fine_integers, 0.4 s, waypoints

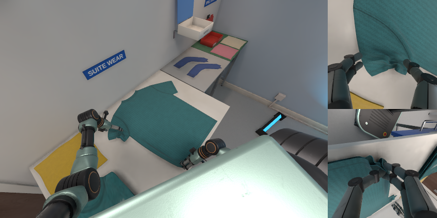R 232 -199 843, 9 52 -85, -49 76 42, 0, tips 0 -2 141, 12 10 146, -12 4 144. L 595 135 856, 14 -22 -96, -53 -84 11, 92, tips 0 57 146, 12 -52 146, -12 -53 147. Base. Head -22 54. Camera 120 -29 1605, 54 -22 -81, -38 -92 0
23217,-19867,84316,-6877,27397,7356,0,0,-177,14129,1152,989,14563,-1151,362,14402,59507,13517,85619,28378,-8025,2986,9192,0,5667,14551,1151,-5202,14633,-1151,-5267,14650,0,0,0,-3926,9438

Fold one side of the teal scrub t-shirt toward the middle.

23217,-19869,84312,-6876,27399,7360,0,0,387,13853,1152,1,14133,-1152,-167,14171,59766,14224,84648,27316,-12058,3453,7786,0,4822,14550,1152,-4443,14630,-1151,-4486,14648,-4,-1,2,-3926,9438
